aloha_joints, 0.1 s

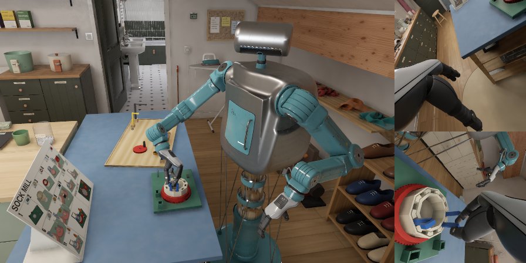R joints 48 18 -56 82 83 -69 -98, 450 15 109, 34 33 -88, -66 75 3, 4, tips 16 33 124, 16 59 125, 7 45 62. L joints -45 14 34 144 38 -73 -4, 192 365 90, -14 -3 -99, -99 -5 14, 96, tips 15 12 123, 21 -106 124, 4 -106 125. Torso joints 392. Base. Camera 725 846 794, -38 -81 -45, -91 42 1
[-0.788, 0.247, 0.600, 2.510, 0.670, -1.272, -0.075, 1.00, 0.015, 0.012, 0.123, 0.021, -0.106, 0.124, 0.004, -0.106, 0.125, 0.846, 0.319, -0.979, 1.435, 1.455, -1.199, -1.712, 0.04, 0.016, 0.033, 0.124, 0.016, 0.059, 0.125, 0.007, 0.045, 0.062, 0.392, 0.000, 0.000, 0.000]

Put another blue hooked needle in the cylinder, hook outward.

[-0.787, 0.246, 0.599, 2.509, 0.669, -1.272, -0.076, 1.00, 0.015, 0.012, 0.123, 0.021, -0.106, 0.124, 0.004, -0.106, 0.125, 0.886, 0.345, -0.986, 1.487, 1.484, -1.220, -1.661, 0.08, 0.016, 0.030, 0.124, 0.015, 0.063, 0.125, 0.007, 0.044, 0.065, 0.393, 0.000, 0.000, 0.000]
